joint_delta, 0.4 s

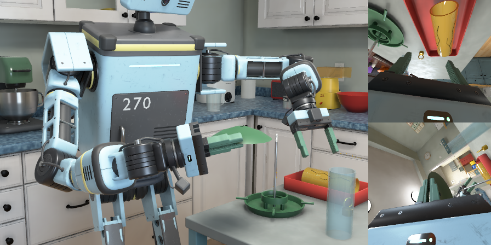R joints 52 16 -27 81 -64 38 -138, 616 -42 222, 44 88 20, -31 36 -88, 5. L joints 103 74 -97 123 60 -60 46, 485 340 129, 55 -7 -83, 18 98 4, 88. Torso joints 491. Base. Camera 1385 -596 422, -86 48 -17, 48 88 0

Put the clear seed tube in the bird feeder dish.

R501501500502500499502496 L560401481341775456068500 B500500500
